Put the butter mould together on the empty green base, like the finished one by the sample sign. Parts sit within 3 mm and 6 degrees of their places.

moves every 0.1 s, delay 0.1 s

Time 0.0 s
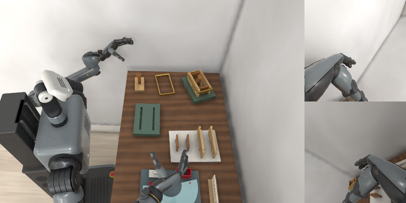C553 R515708349493497600599510508096t517487622i529606624m506607625r482607621e440776279 L464724509593497464468540414096t517513622i529394624m506393625r482393621e344766458

hold
R500499500 L500499500
R500495500e500495500 L500495500e500495500
R500490500e500490500 L500490500e500490500
R500486500e499486500 L500486500e500486499
R500482500e499482500 L500482500e500482499
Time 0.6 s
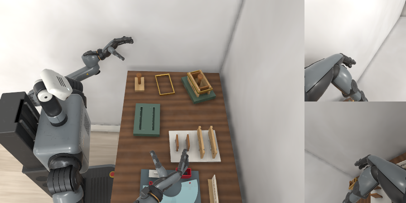C553 R515705349493497600599510508096t517487622i529606624m506607625r482607621e440772279 L464720509593497464468540414096t517513622i529394624m506393625r482393621e344762458

R500478500e500479500 L500478500e500479500
R500475500e502477499 L500475500e499476502
R500475500e503477498 L500475500e499477502
R500477500e501478499 L500478500e500479501
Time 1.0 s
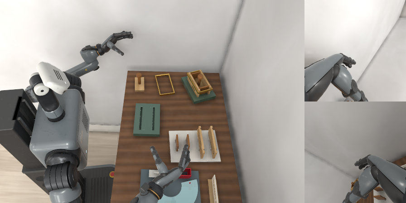C553 R515695349493497600599510508096t517487622i529606624m506607625r482607621e441762278 L464710509593497464468540414096t517513622i529394624m506393625r482393621e343752458

R500478500e501479500 L500478500e500479500
R500480500e499480500 L500480500e500480499
R499480500e499480500 L500480500e500480499
R499479500e500480500 L500479500e500479500
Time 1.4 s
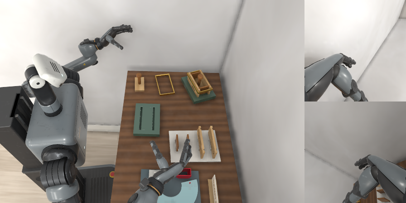C553 R515685349493497600599510508096t517487622i529606624m506607625r482607621e441753278 L464701509593497464468540414096t517513622i529394624m506393625r482393621e343743458

R500480500e500480500 L500479500e500480500
R500480500e500480500 L500479500e500480500
R500480500e500480500 L500480500e500480499
R500479500e500479500 L500480500e500479500
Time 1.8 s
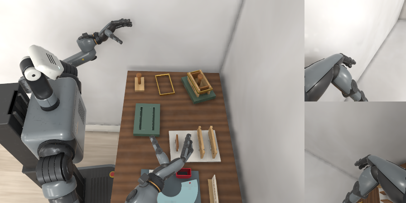C553 R515676349493497600599510508096t517487622i529606624m506607625r482607621e441744278 L464691509593497464468540414096t517513622i529394624m506393625r482393621e343734459

R500480500e500480500 L499480500e500480499
R500479500e500480500 L500479500e500480500
R500479500e500480500 L500479500e500480500
R500481500e499480500 L500481500e500480499
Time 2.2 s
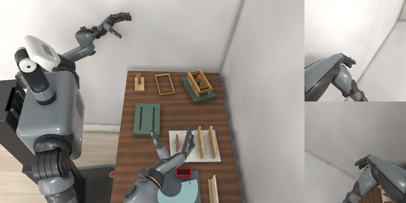C553 R515667349493497600599510508096t517487622i529606624m506607625r482607621e441734278 L464682509593497464468540414096t517513622i529394624m506393625r482393621e343724459

R500480500e500480500 L500480500e500479500
R500480500e500480500 L500480500e500480500
R500480500e500480500 L500480500e500481499
R500480500e500480500 L500480500e500480500
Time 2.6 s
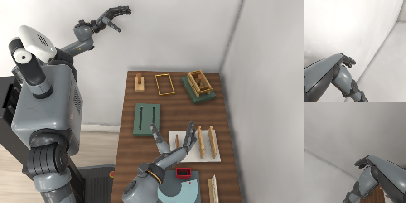C553 R515658349493497600599510508096t517487622i529606624m506607625r482607621e441726278 L464674509593497464468540414096t517513622i529394624m506393625r482393621e343716458

R500480500e500480500 L500480500e500480500
R500480500e500480500 L500480500e500480500
R500481500e499481501 L500481500e500481499
R500483500e498482501 L500483500e501482498
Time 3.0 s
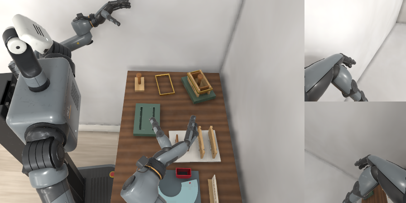C553 R515649349493497600599510508096t517487622i529606624m506607625r482607621e441717278 L464665509593497464468540414096t517513622i529394624m506393625r482393621e343707458

R500487500e496485502 L500487500e501484496
R500492500e497490502 L500492500e501490497
L500496500
R500499500
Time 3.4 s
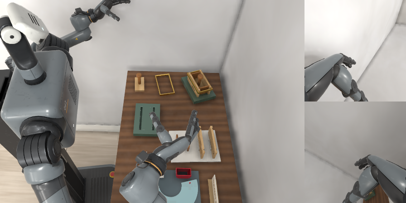C553 R515645349493497600599510508096t517487622i529606624m506607625r482607621e439712279 L464660509593497464468540414096t517513622i529394624m506393625r482393621e344702457

hold
hold
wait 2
Lr501507501
Lr503532498
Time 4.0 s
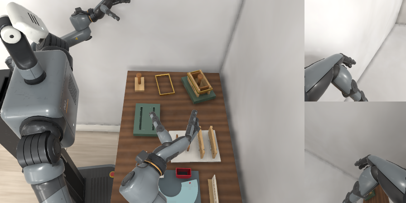C553 R515645349493497600599510508096t517487622i529606624m506607625r482607621e440712279 L464660509593497464468540414096t517513622i529394624m506393625r482393621e344702458

Lr505561475
Lr504558450
Lr502534453
Lr500509472
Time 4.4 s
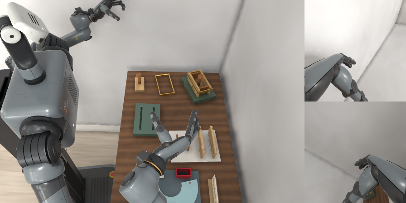C553 R515645349493497600599510508096t517487622i529606624m506607625r482607621e440712279 L464660509593497464468540414096t517513622i529394623m506393625r487458587e344702458

Lr500501491
Lr500500495
L503502497501500501500t500495501i500504501m500505500r500499496
L509507490503501502500t500490502i499510501m500511500r500499497
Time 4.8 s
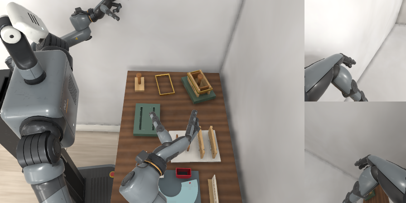C553 R515645349493497600599510508096t517487622i529606624m506607625r482607621e440712279 L464660509593497464468540414096t517513622i529394624m506393625r487461569e344702458

L518514481505502504500t500487502i499511501m500512500
L528520472508503505500t500488501i499512500m500512500
L534524465510504507500i499511500m500512500
L537527462511504508500i499512500m500512500
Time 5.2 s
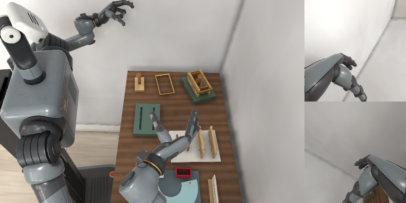C553 R515644349493497600599510508096t517487622i529606624m506607625r482607621e440712279 L474667499592506461463546420076t517500624i528408625m506407625r487460567e347705461

L537528461511504508500i499512500m500512500
L537528460511504508500t500498498i499512500m500512500
L537528460512504509500t500492499i499511500m500511500
L538529461512504509500t500490500i500505500m500505500
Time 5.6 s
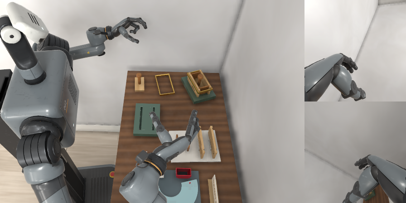C553 R515645349493497600599510508096t517487622i529606624m506607625r482607621e440712279 L490680482588524459453554430057t517496624i526423625m506422625r487460567e354708471

L538529461511504509500t500489500i500503500m500504500e531496542
L538529460511504509500t500488500i500501500e538492547
L538529460512504508500t500495499i500505499m500504499r500500499e546490547
L538529460512505509500t499500500i500501500m500501500r500500499e555489543
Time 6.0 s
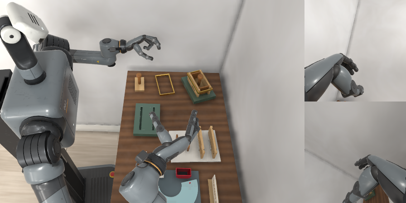C553 R515645349493497600599510508096t517487622i529606624m506607625r482607621e440712279 L507694464582541460442559443038t517482624i526428625m506428625r487460567e371706489

L538529460511504509500t500497500r500501500e561490536
L538530460511504509500t500489499i500503500m500504499r500500499
L538529460512504509500t500498500i500499500m500499500r500500501
L538529459512504509500t500499500
